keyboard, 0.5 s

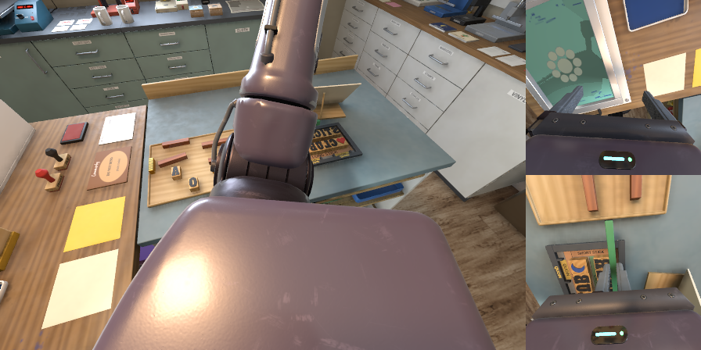R 112 483 588, -1 100 0, -29 0 96, 11. L -458 386 -106, 0 100 0, 9 0 100, 110. Base. Head -85 53. Camera 1423, 0 80 60, 100 0 0

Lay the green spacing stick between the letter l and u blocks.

R> d79 f15 s29 e1 x11
